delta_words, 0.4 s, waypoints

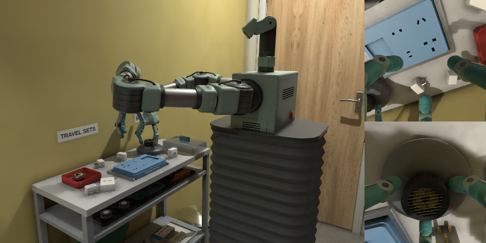R -159 413 1405, 0 100 0, 99 0 12, 66, tips 0 -41 147, 36 20 146, -35 21 147. L -217 303 1153, -4 100 3, -48 0 -88, 62, tips 0 39 147, 34 -20 147, -34 -19 147. Base. Camera 472, 0 22 98, 100 0 0

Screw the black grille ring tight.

R right 0 ccw 63 open 1i500499500m500500500 L open 1t500500500i500500500m499500500 B500500500
